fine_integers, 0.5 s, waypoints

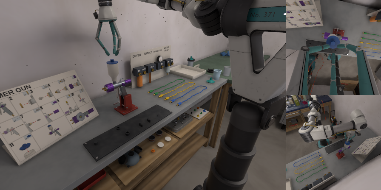R 309 -542 370, -4 1 -100, -99 9 5, 32, tips 0 -22 200, 19 11 199, -19 11 200. Base. Camera 529 217 530, -40 -79 -46, -89 46 -2
30862,-54196,36995,20983,-22986,-539,3159,0,-2198,19957,1928,1086,19939,-1943,1130,19961,0,0,0

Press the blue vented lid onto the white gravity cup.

28028,-49311,40620,20991,-22970,-572,3172,0,-2164,19883,1913,1089,19939,-1935,1209,19959,10,3,3
